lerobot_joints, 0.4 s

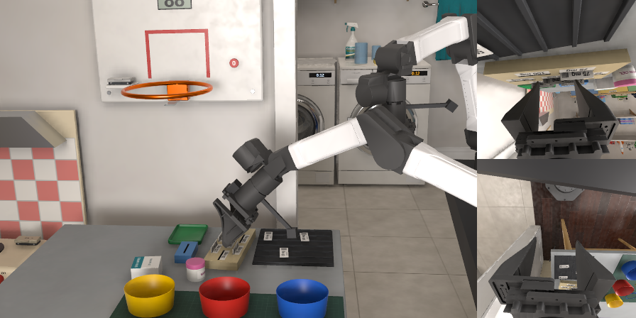R joints 44 19 86 77 89 42, 268 -59 200, -4 -2 -100, -3 100 -2, 75. L joints 20 69 47 20 104 14, 684 109 36, 72 0 -70, 0 100 -1, 66. Camera 335 1395 603, 23 -93 -27, -97 -24 -3
{"right_j1.pos": 43.6, "right_j2.pos": 19.1, "right_j3.pos": 86.2, "right_j4.pos": 76.9, "right_j5.pos": 89.4, "right_j6.pos": 42.1, "right_grip.pos": 100, "left_j1.pos": 19.6, "left_j2.pos": 69.4, "left_j3.pos": 46.6, "left_j4.pos": 19.9, "left_j5.pos": 103.7, "left_j6.pos": 14.1, "left_grip.pos": 88}

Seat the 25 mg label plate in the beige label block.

{"right_j1.pos": 43.6, "right_j2.pos": 19.1, "right_j3.pos": 86.2, "right_j4.pos": 76.9, "right_j5.pos": 89.4, "right_j6.pos": 42.1, "right_grip.pos": 100, "left_j1.pos": 19.7, "left_j2.pos": 68.1, "left_j3.pos": 38.9, "left_j4.pos": 36.0, "left_j5.pos": 103.0, "left_j6.pos": 15.5, "left_grip.pos": 88}
